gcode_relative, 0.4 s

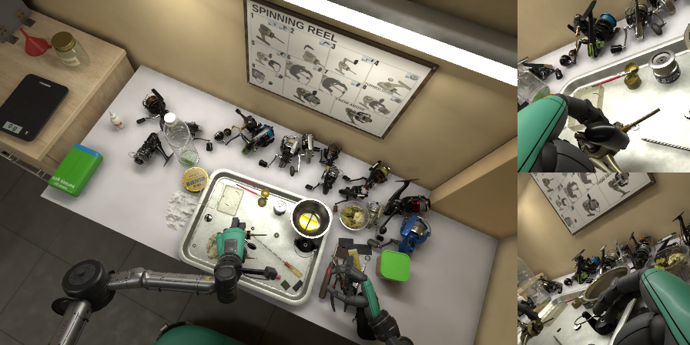R 524 -251 82, -1 97 -25, 98 6 19, 30, tips 15 25 125, 24 69 125, 7 69 125, -10 40 66, -22 39 60. L 536 24 55, 13 -3 -99, -91 -41 -11, 84, tips 15 4 125, 24 -92 126, 6 -99 126, -10 -42 56, -22 -42 51. Base. Camera 399 -78 1039, 34 12 -93, 35 -94 0

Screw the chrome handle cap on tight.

T1 G91 G1 X0.0 Y0.0 Z0.0 A0.0 B0.0 C0.0 S30.0
T2 G91 G1 X4.4 Y-17.4 Z6.4 A0.9 B4.2 C-14.5 S69.3
